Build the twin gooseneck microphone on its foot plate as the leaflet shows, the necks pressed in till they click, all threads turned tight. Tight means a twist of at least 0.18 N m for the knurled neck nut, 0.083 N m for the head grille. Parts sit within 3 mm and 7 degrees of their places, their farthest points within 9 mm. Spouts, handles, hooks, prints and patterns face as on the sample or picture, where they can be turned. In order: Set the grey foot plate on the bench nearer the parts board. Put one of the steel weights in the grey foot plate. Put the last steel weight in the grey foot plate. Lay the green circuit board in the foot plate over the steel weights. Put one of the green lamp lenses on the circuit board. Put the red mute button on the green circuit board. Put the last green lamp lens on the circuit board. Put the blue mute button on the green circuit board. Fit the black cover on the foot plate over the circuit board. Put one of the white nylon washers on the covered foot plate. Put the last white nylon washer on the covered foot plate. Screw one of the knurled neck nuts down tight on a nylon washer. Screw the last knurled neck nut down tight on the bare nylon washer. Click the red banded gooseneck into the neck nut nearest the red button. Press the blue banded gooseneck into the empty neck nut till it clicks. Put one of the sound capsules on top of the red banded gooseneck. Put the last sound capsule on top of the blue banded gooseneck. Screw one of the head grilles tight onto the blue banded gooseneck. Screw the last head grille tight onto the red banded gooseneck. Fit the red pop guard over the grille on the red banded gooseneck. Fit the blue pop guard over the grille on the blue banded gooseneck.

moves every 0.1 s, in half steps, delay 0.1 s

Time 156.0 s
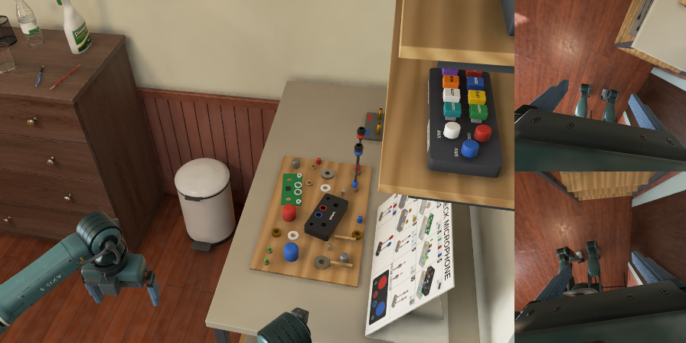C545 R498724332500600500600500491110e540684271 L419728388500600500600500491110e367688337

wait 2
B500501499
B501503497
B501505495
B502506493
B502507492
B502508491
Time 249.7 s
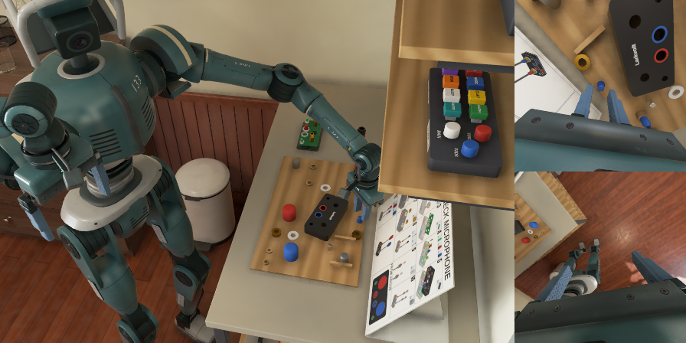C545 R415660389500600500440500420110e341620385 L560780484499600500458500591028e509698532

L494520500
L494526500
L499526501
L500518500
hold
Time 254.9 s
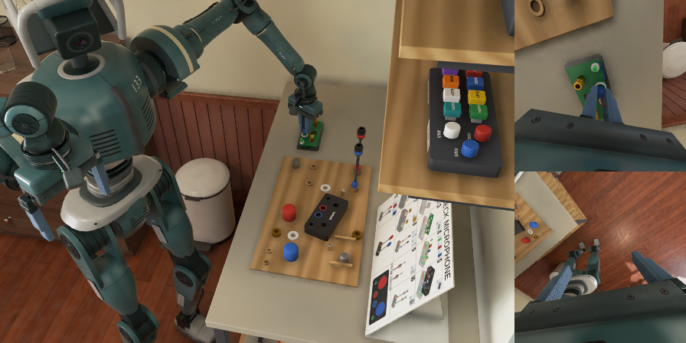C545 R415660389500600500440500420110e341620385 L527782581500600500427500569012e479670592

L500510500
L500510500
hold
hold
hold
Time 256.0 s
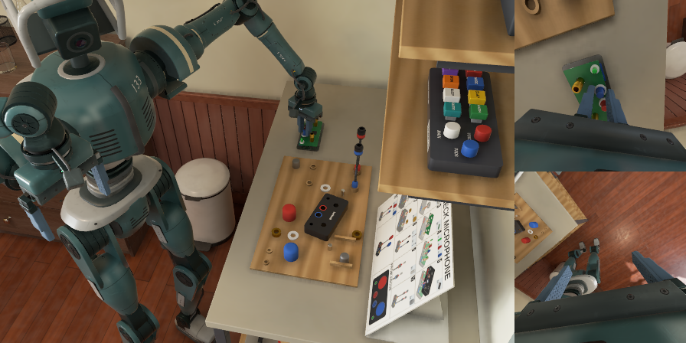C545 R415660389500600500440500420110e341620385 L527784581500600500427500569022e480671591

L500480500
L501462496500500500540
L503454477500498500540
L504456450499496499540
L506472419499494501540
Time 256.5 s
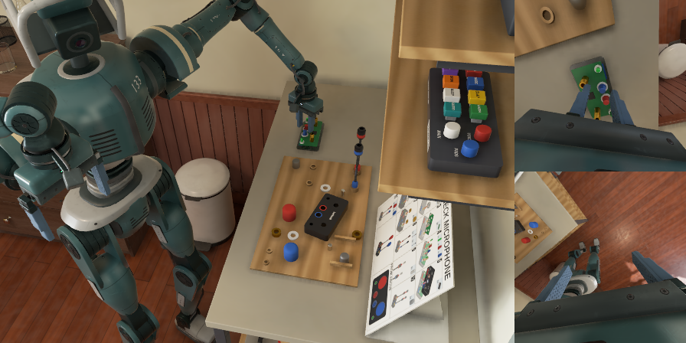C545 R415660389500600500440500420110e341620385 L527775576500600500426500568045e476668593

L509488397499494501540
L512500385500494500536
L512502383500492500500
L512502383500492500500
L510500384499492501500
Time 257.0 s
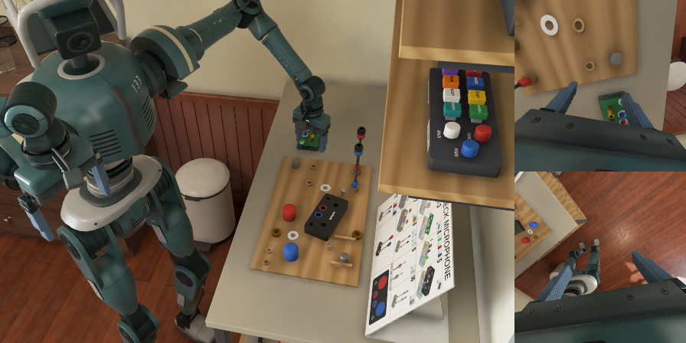C545 R415660389500600500440500420110e341620385 L530773547500600500422500563090e485674587

L510500384499492501500
L510500384500492500500
L512502385500492500500e549530442
L512502385499492499500
L512500385499494499500
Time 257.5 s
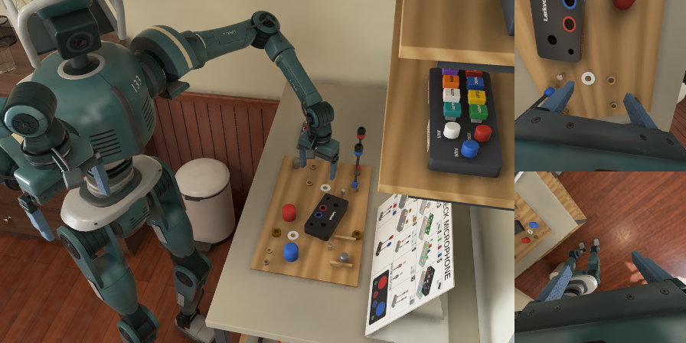C545 R415660389500600500440500420110e341620385 L533773516500600500418500557090e498684573

L509502385500494500500
L511506390500492500500
L511512398500492500500
L507522428
L503528458
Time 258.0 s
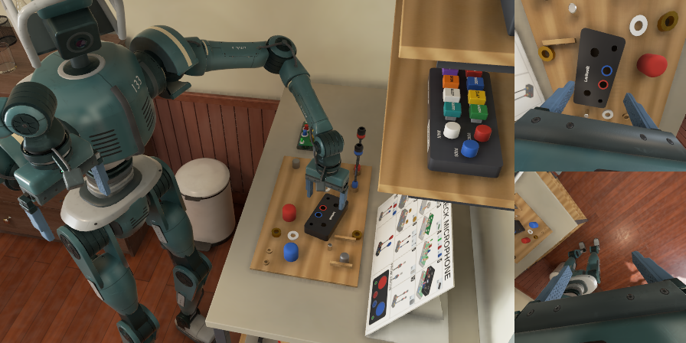C545 R415660389500600500440500420110e341620385 L535776490500600500415500552090e506692552

L501522484
hold
hold
hold
hold
L499514501500498500500
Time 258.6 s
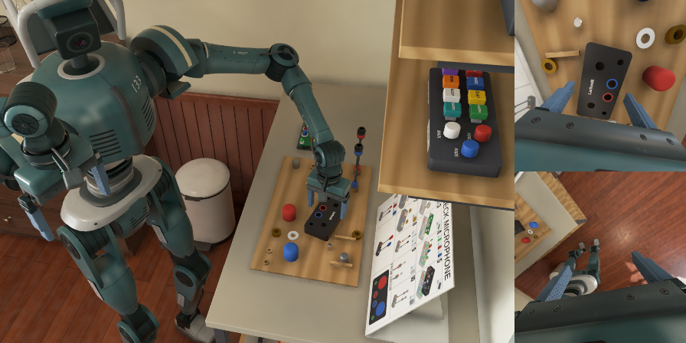C545 R415660389500600500440500420110e341620385 L535779488500600500415500552090e507694550

L499528501
L500536500
L503532500
L500520500
hold
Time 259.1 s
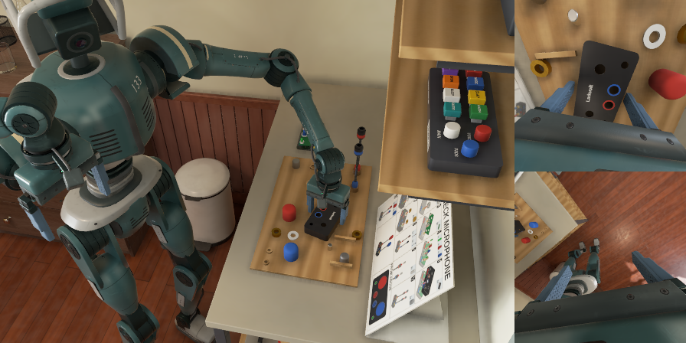C545 R415660389500600500440500420110e341620385 L535786488500600500414500552090e506697548

L500500500
L500500500500500500473
hold
hold
hold
hold
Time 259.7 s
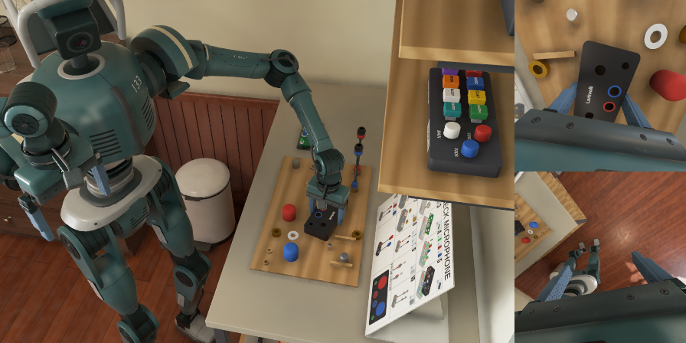C545 R415660389500600500440500420110e341620385 L535786488500600500414500552076e506697548

hold
L499482504
L496464513
L492448537500496500500
L485444564500492500500
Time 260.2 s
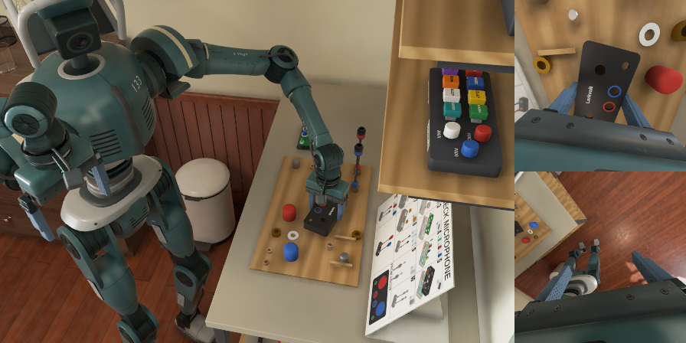C545 R415660389500600500440500420110e341620385 L534780491500600500414500551076e506694553

L481448585499492501500
L481456596499492501500
L489466602501490501500
L498472605501488501500
L505478606500490500500
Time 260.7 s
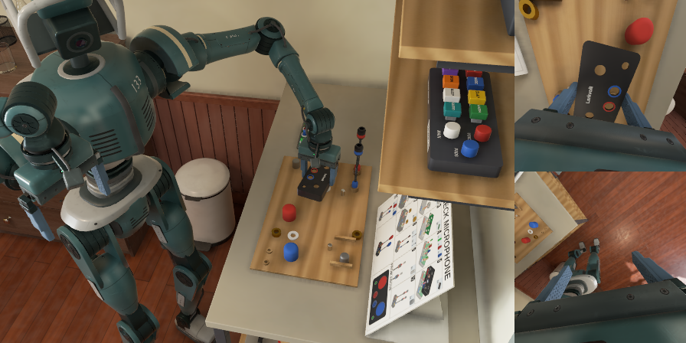C545 R415660389500600500440500420110e341620385 L531769516500600500410500543076e496683575

L512482607500490500500
L516484606500490500500
L521486607500488500500
L525490606503488500500
L529496604503490500500
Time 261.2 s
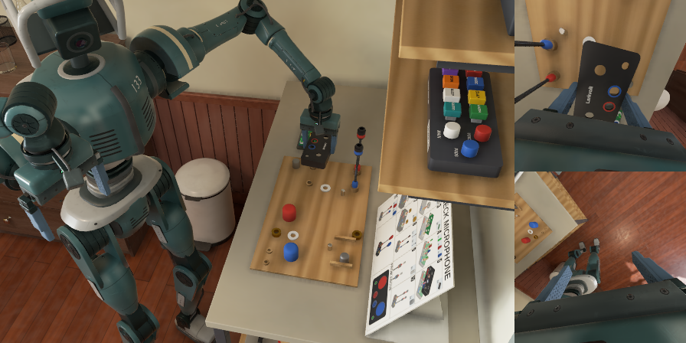C545 R415660389500600500440500420110e341620385 L536765545500600500406500534076e485674587

L538502602500490500500
L545508600500490500500
L552518590501490499500
L550530577501490499500
L536536552
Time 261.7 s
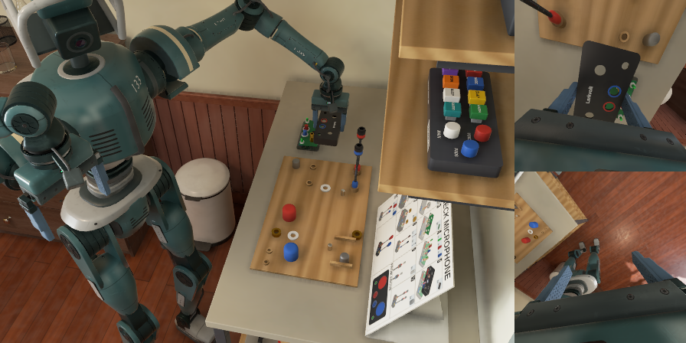C545 R415660389500600500440500420110e341620385 L548768569500600499403500525076e486675587

L519534530501496499500
L507520513
L503506503
hold
hold
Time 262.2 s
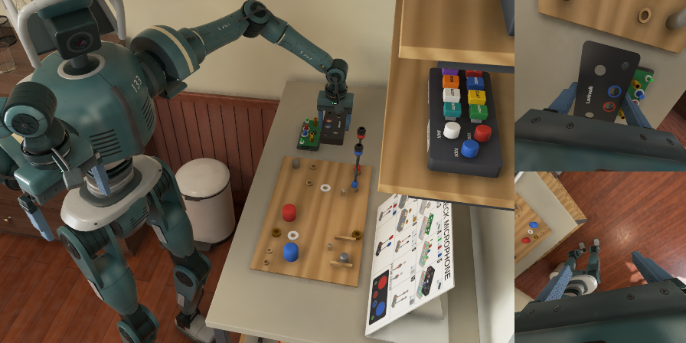C545 R415660389500600500440500420110e341620385 L550773573500600500403500523076e488678584

L486500506
L473500513
L459500524
L448500530499500501500
L441502534
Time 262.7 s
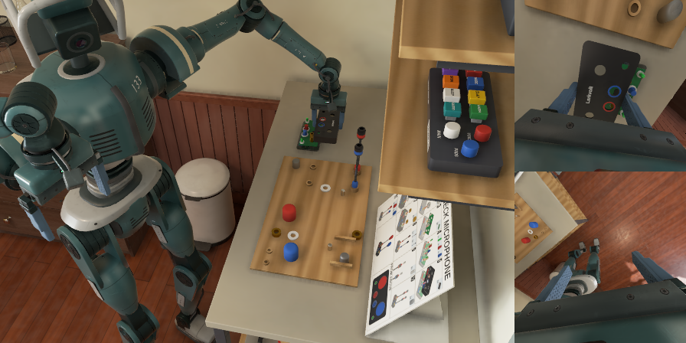C545 R415660389500600500440500420110e341620385 L542773577500600500403500523076e483673589

Re501500499 L442508533e468478524
L455516526
L470522516
L483530509
L494530503
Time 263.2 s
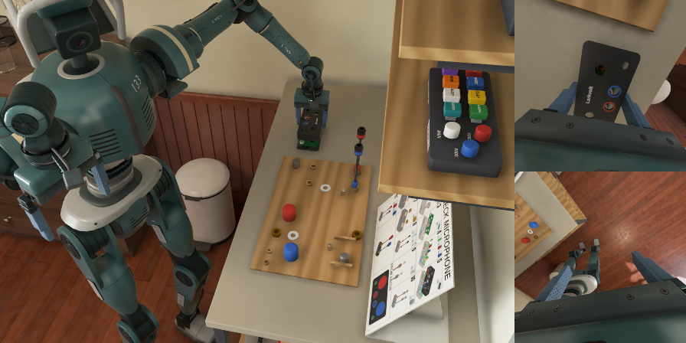C545 R415660389500600500440500420110e341620385 L532778583500600499403500523076e479671592

L499520501
L500506500
hold
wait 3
L503500500
hold
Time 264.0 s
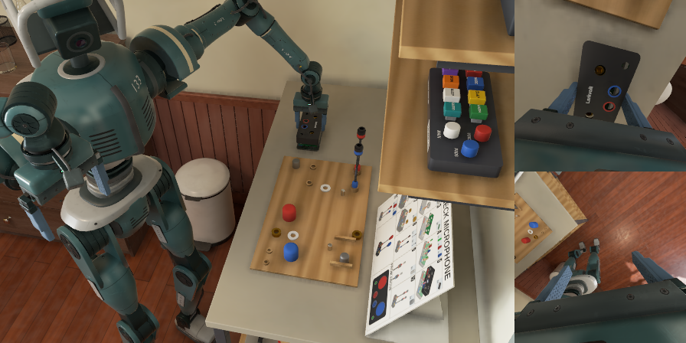C545 R415660389500600500440500420110e341620385 L532781583500600500403500523076e481672591

L501504501
L500508500
L500510500
L500510500
L500512500
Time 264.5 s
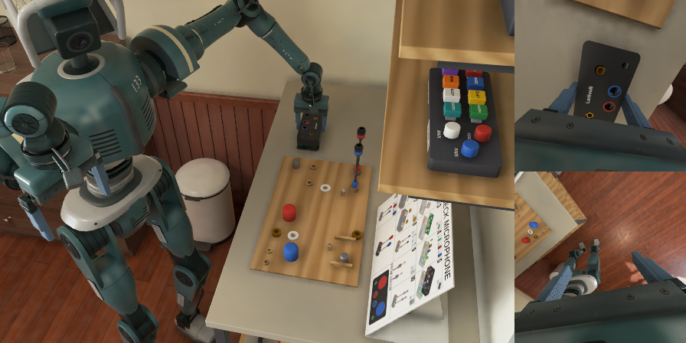C545 R415660389500600500440500420110e341620385 L532782583500600500403500523076e482673590

L500512500
L499512501
L499510501
L500510500
L499510499
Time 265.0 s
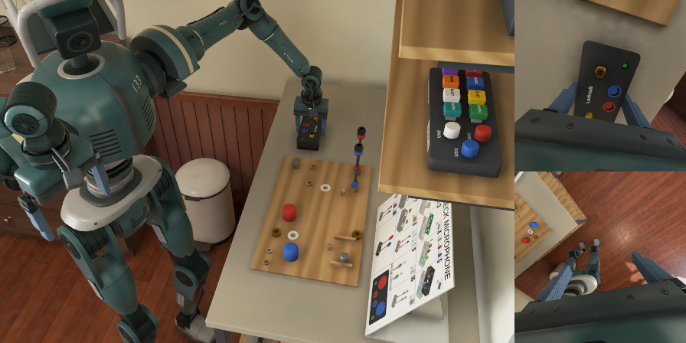C545 R415660389500600500440500420110e341620385 L532785583500600500403500523076e483674589

L499510499
L500510500
L500500500
hold
hold
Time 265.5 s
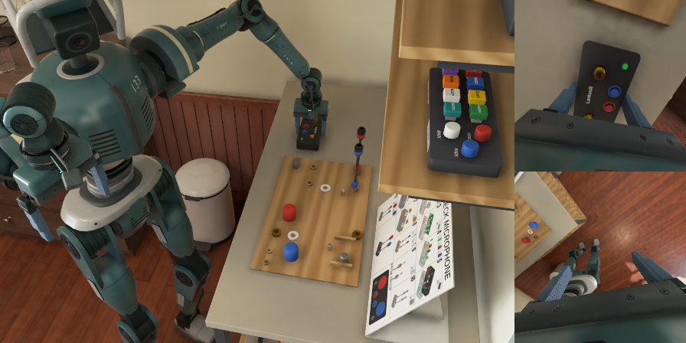C545 R415660389500600500440500420110e341620385 L532787583500600500403500523076e484675588

hold
hold
hold
L501500501500500500512
hold
hold
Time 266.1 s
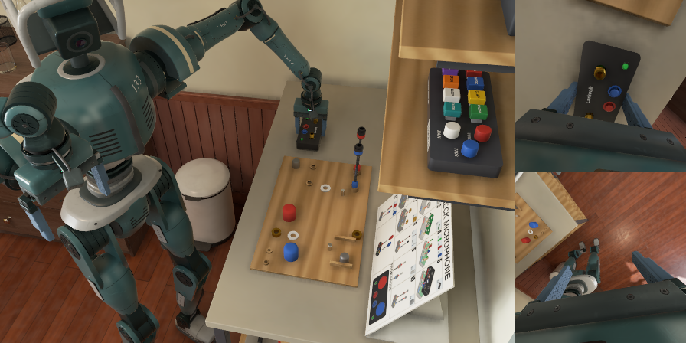C545 R415660389500600500440500420110e341620385 L532787583500600499403500523086e484675588

hold
L500498500
L500486500
L501468499
L500450492500502500500
L497442480500504500460
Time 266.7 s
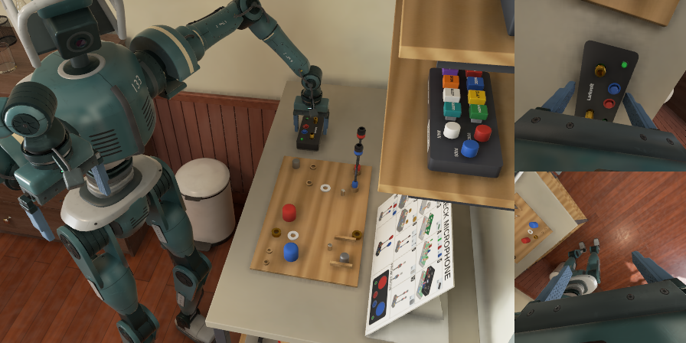C545 R415660389500600500440500420110e341620385 L532782583500600500403500523088e481672591

L490452453500510500460
L485468424500514500460
L482484401500518500500
L479494395500520500500
L478500391499520501500
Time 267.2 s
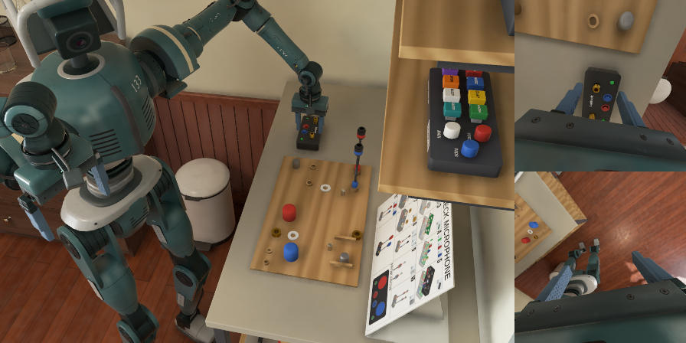C545 R415660389500600500440500420110e341620385 L529773566500600500406500535054e479669592

L478500391499520501500
L479500390499520501500
L479500393500520500500
L479498393500520500500
L479498393499520501500
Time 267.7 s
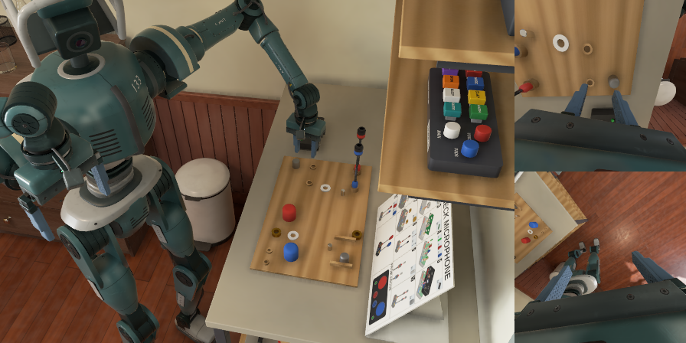C545 R415660389500600500440500420110e341620385 L523773538500600500414500551045e487676586

L478498391499520501500
L478500391500520500500e545534449
L479500393500520500500
L482498393500520500500
L479498393499520501500
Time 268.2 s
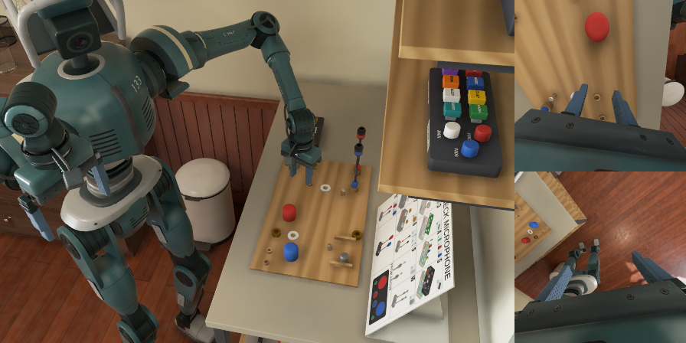C545 R415660389500600500440500420110e341620385 L518772509500600500425500566045e498686571

L479498393499522499500
L478504394499520499500
L479508395500520500500
L484526411500516500500
L485546432500512500500e512530431
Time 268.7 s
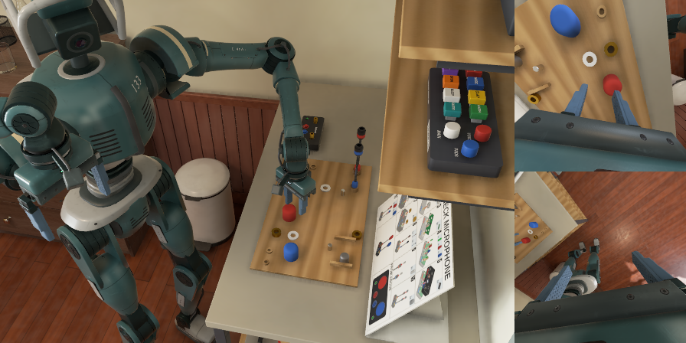C545 R415660389500600500440500420110e341620385 L512773481500600500439500579045e506695550

L490556462499508501500
L497548483
L499530496500502500500
L499512499
hold
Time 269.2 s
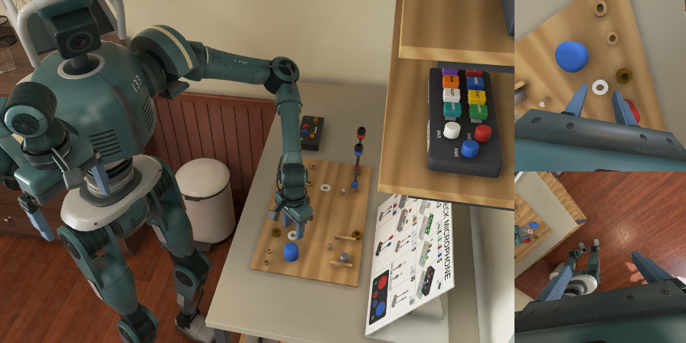C545 R415660389500600500440500420110e341620385 L511784474500600500443499582045e506700542

hold
L501508501
L500516503
L499518501
L500514500499500499500
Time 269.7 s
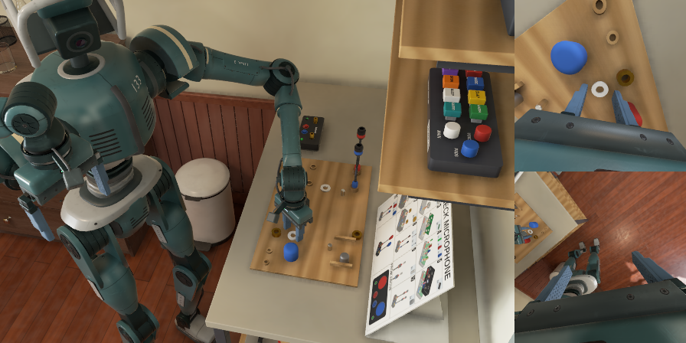C545 R415660389500600500440500420110e341620385 L511787474500600500443500582045e506701542

L500512500
L500510500
hold
L500504500
L500504500500500500477
hold
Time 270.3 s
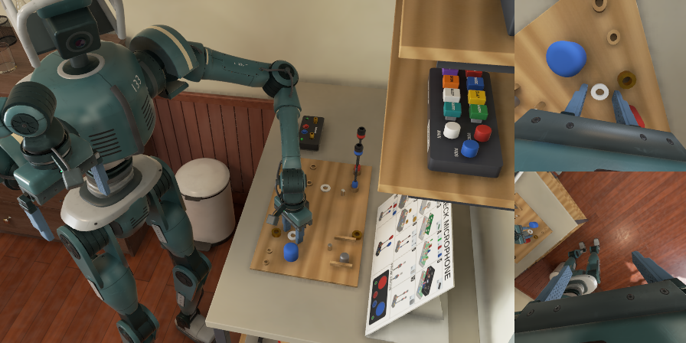C545 R415660389500600500440500420110e341620385 L511788474500600500443500582046e506702542

hold
hold
hold
hold
L500504500499500501492
hold
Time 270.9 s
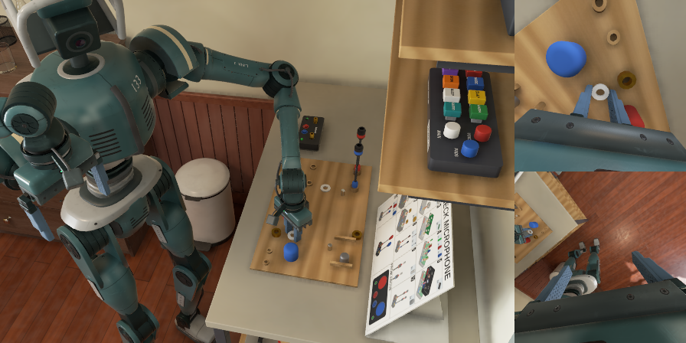C545 R415660389500600500440500420110e341620385 L510788474500600500443500582029e506702542

hold
L501486501
L503466506
L513444521500504500500
L523438539500508500500
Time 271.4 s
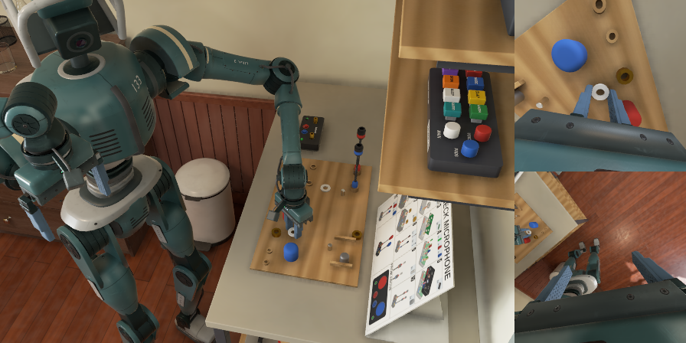C545 R415660389500600500440500420110e341620385 L511782476500600500444500583029e506699545

L537450565500512500500
L546470585500514500500
L549484596500516500500
L545492600500518500500
L539496603501518499500
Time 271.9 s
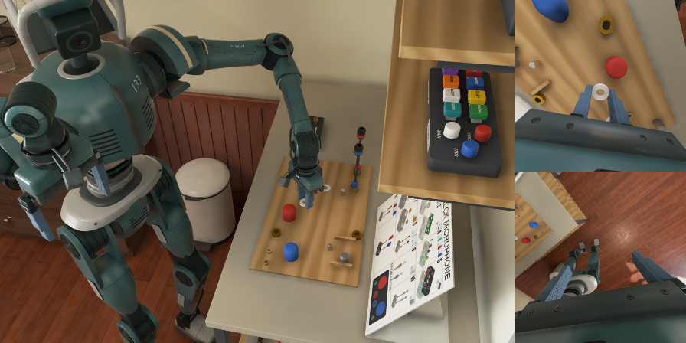C545 R415660389500600500440500420110e341620385 L523774497500600499455500589029e502689564

L535496604501516499500
L530496606500516500500
L529498607500518500500
L526496607500518500500
L522496609503518500500
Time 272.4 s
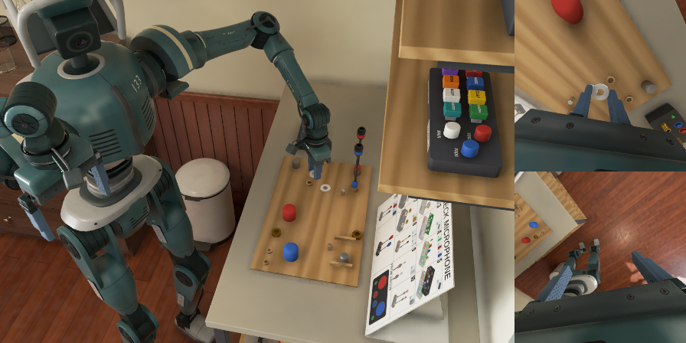C545 R415660389500600500440500420110e341620385 L531773525500600499470501595029e493681579

L519496609501516499500
L518496607500516500500
L516496609500518500500
L515496610500518500500
L511496612501518499500
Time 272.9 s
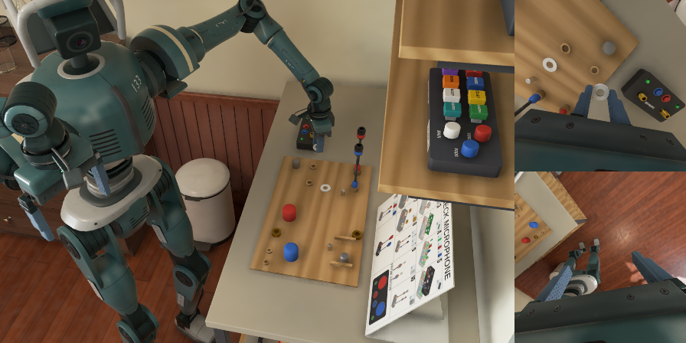C545 R415660389500600500440500420110e341620385 L535772554500600499485501599029e484674588

L506496610501518499500
L498496610501518501500e473484521
L494498609501518501500
L491502606500516500500
L489508599500516500500
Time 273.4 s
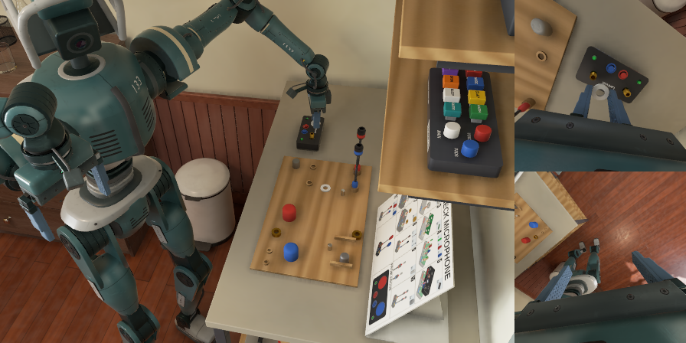C545 R415660389500600500440500420110e341620385 L535771583500600500500500600029e478669593

L491518572501512499500
L493526541501508499500
L497518517
L501506504
hold
